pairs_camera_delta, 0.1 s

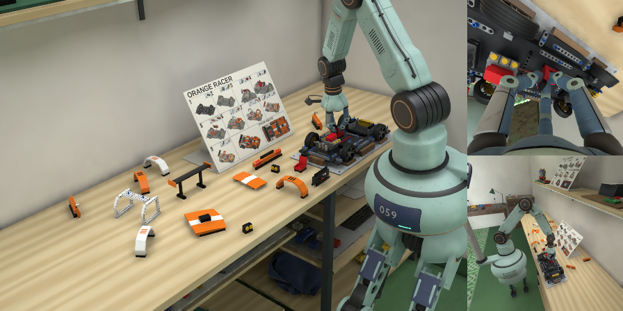R 369 -97 2029, 15 83 53, 66 -48 57, 2, tips 0 -12 146, 5 5 146, -5 5 145. Base. Camera 928, -5 -89 -45

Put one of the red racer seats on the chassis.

position x=+0 y=+1 z=+0 rotation rx=+0.1 ry=-0.2 rz=+0.0 grip=+16 thumb thumb_x=+0 thumb_y=+21 thumb_z=-13 index index_x=-24 index_y=-15 index_z=-20 middle middle_x=+23 middle_y=-15 middle_z=-19 | base forward=+0 left=+0 turn_left=+0.0
